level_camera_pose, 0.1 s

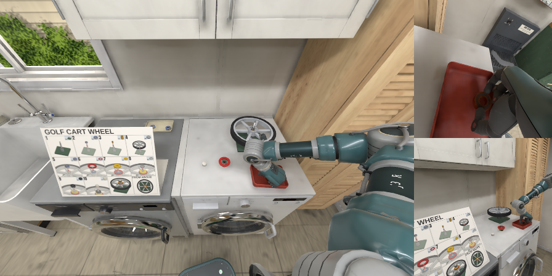R 284 578 313, 7 99 13, 91 -1 -41, 17, tips 17 24 107, 17 69 108, 6 45 63, -10 43 56, -22 42 51. Base. Camera 1453, 0 71 71, 100 0 0
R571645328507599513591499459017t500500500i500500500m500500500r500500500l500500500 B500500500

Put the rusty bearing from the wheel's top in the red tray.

R571649328507599513591499459002t500510496i502490496
